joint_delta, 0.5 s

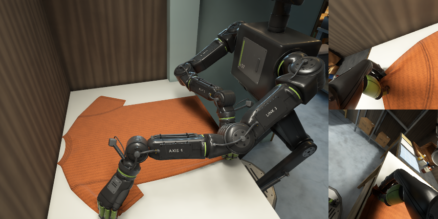R joints 60 -4 -91 104 49 -63 19, 242 213 143, 0 0 -100, 3 100 0, 9, tips 15 32 125, 21 56 126, 4 55 126, -13 58 122, -28 60 109. L joints 62 19 -38 41 16 -66 46, 706 329 143, 0 0 -100, -84 -55 0, 24, tips 15 -26 124, 21 -66 125, 4 -65 125, -12 -65 122, -28 -69 109. Torso joints 402. Base. Camera 633 731 800, -18 -79 -59, -97 23 -1

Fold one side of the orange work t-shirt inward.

R497511497508497502500491t501513497i500491499m500493498r500488500l500489500 L484509501535499482510484t500492500i500510500m500510500r500510500l500511500 B500500500
